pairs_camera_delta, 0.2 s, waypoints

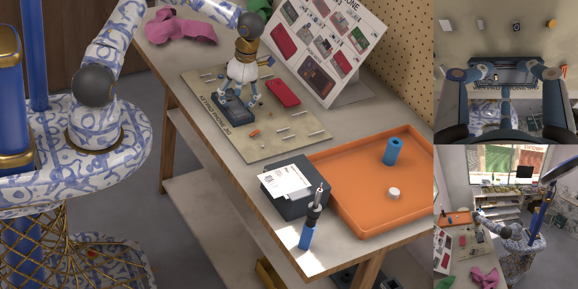R 59 -129 2069, -12 73 67, -5 67 -74, 51, tips 0 -32 146, 29 13 145, -32 18 147. Base. Camera 1351, 10 -73 -68

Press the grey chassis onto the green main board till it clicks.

position x=-1 y=+4 z=+4 grip=-15 thumb thumb_x=+0 thumb_y=+2 thumb_z=-1 index index_x=-5 index_y=+1 index_z=-1 middle middle_x=+9 middle_y=-5 middle_z=-2 | base forward=+0 left=+0 turn_left=+0.0
